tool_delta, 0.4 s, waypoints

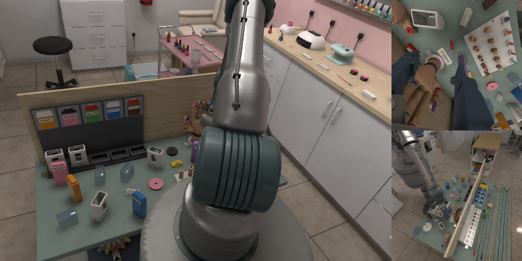R 147 716 885, -7 100 2, -37 -1 -93, 73. Base. Camera 878, 7 63 77, 99 -12 0

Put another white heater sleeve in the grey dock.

R573440505499500480500 B500500500
